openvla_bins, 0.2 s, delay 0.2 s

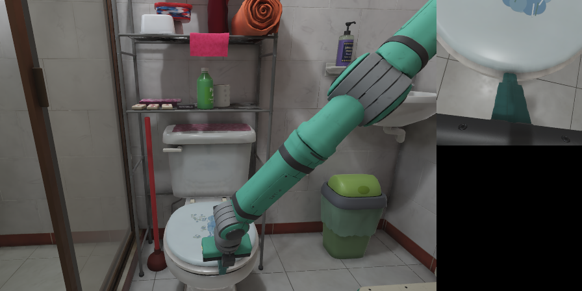R 12 380 768, -7 75 66, 99 -5 15, 0. Camera 572, 0 -96 -29

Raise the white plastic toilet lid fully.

128 119 126 133 127 128 0
